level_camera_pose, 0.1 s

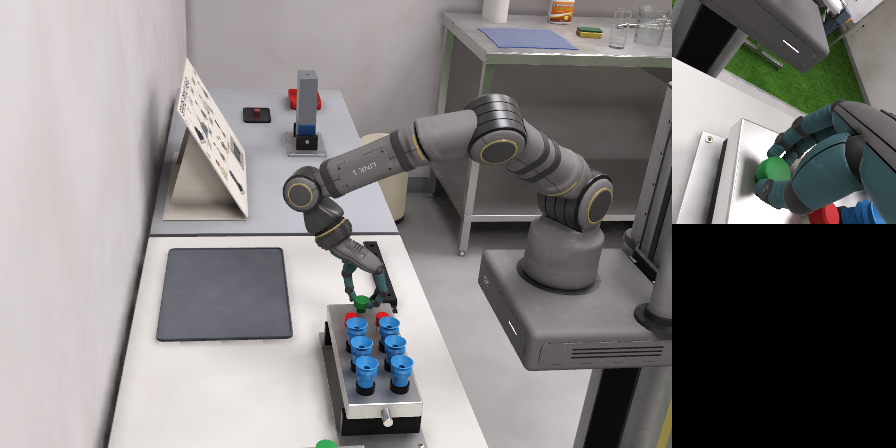R 83 711 1141, 1 100 0, 93 -1 -36, 19, tips 13 24 104, 20 53 105, 5 56 105. Base. Camera 812, 2 45 89, 100 -5 0
R521678535501600500593499464019t500500500i500500500m500500500 B500500500

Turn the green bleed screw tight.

R521678535500600500575500434004t502523492i498489496m499486495
